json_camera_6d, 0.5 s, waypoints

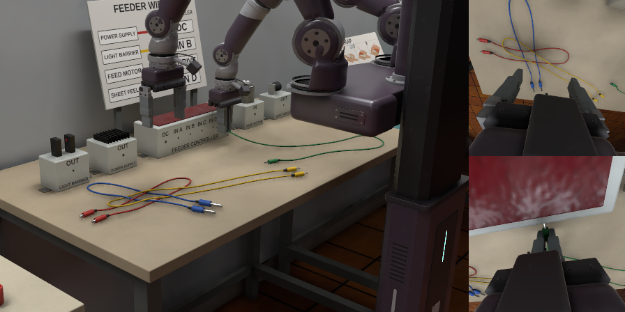R -30 -83 1930, -3 94 33, 64 -24 73, 11. L -168 -92 1544, -2 94 33, 65 -24 72, 94. Base. Camera 613, 2 -94 -33
{"right": {"position": [-0.030, -0.083, 1.930], "rotation": [-0.770, -0.231, 0.595, 0.638, -0.241, 0.732], "gripper": 0.011}, "left": {"position": [-0.168, -0.092, 1.544], "rotation": [-0.762, -0.228, 0.606, 0.647, -0.239, 0.724], "gripper": 0.094}, "base": [0.000, 0.000, 0.000]}

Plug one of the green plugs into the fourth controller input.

{"right": {"position": [-0.038, -0.087, 1.939], "rotation": [-0.775, -0.227, 0.590, 0.632, -0.238, 0.738], "gripper": 0.000}, "left": {"position": [-0.168, -0.092, 1.545], "rotation": [-0.762, -0.229, 0.606, 0.647, -0.239, 0.724], "gripper": 0.094}, "base": [0.000, 0.000, 0.000]}
